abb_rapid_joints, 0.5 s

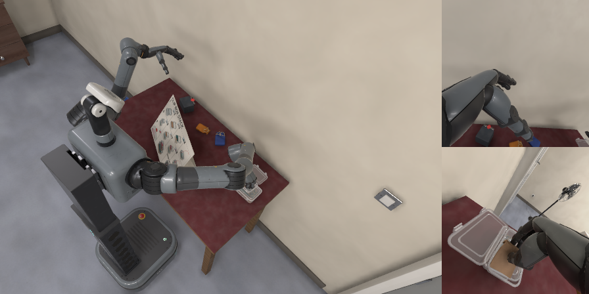R joints 75 63 -103 78 -112 78 -43, 542 -387 88, 4 -1 -100, -11 -99 1, 14, tips 17 31 123, 25 61 124, 6 61 125, -13 40 65. L joints 31 27 13 128 51 -91 57, 572 199 507, 25 -75 -62, -97 -19 -16, 96, tips 17 13 122, 29 -106 123, 6 -107 125, -18 -107 121. Torso joints 746. Base. Camera -212 -679 1476, 48 32 -81, 66 -74 10
T_ROB_R: MoveAbsJ [74.9,63.0,-103.5,78.3,-111.6,78.5,-43.1], vmax, fine, tool0;
T_ROB_R: g_MoveTo 14.0;
T_ROB_R: Set_thumb [17.3,30.6,123.1];
T_ROB_R: Set_index [24.8,60.9,124.4];
T_ROB_R: Set_middle [5.6,61.2,124.9];
T_ROB_R: Set_ring [-13.1,40.4,65.5];
T_ROB_L: MoveAbsJ [31.2,26.6,13.3,128.1,51.0,-90.8,57.2], vmax, fine, tool0;
T_ROB_L: g_MoveTo 96.0;
T_ROB_L: Set_thumb [16.8,12.6,122.0];
T_ROB_L: Set_index [29.1,-106.0,123.5];
T_ROB_L: Set_middle [5.6,-106.9,124.6];
T_ROB_L: Set_ring [-18.0,-107.0,121.0];
Set_torso [746.2];
Set_base [0.0,0.0,0.0];

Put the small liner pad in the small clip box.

T_ROB_R: MoveAbsJ [74.7,62.9,-103.5,78.1,-111.7,78.2,-43.0], vmax, fine, tool0;
T_ROB_R: g_MoveTo 13.0;
T_ROB_R: Set_thumb [17.3,31.4,123.0];
T_ROB_R: Set_index [24.9,60.3,124.2];
T_ROB_R: Set_middle [5.6,61.3,124.8];
T_ROB_R: Set_ring [-13.2,40.4,65.6];
T_ROB_L: Set_index [29.1,-105.9,123.5];
